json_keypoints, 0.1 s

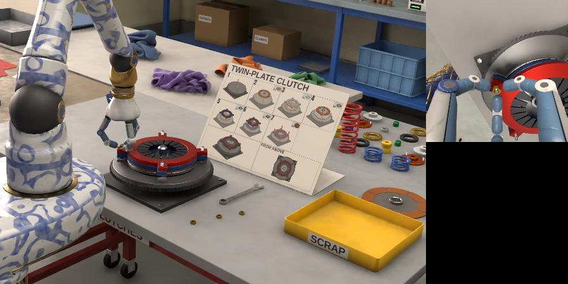R 423 141 102, -1 0 -100, 66 -75 -1, 24, tips 0 -20 132, 17 10 132, -17 11 133. Base. Camera -721 -1141 822, 71 60 -37, 66 -75 6
{"arm": {"points": [424.1, 141.1, 222.1, 408.2, 157.9, 102.3, 437.7, 124.8, 101.9], "thumb": [0.0, -20.3, 132.4], "index": [17.1, 10.0, 132.4], "middle": [-17.5, 10.6, 132.6]}, "base": [0.0, 0.0, 0.000]}

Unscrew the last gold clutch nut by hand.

{"arm": {"points": [423.6, 141.7, 221.9, 418.1, 163.4, 101.9, 426.8, 119.6, 101.9], "thumb": [0.0, -20.2, 132.4], "index": [17.2, 10.0, 132.3], "middle": [-17.4, 10.5, 132.7]}, "base": [-0.1, 0.0, 0.000]}
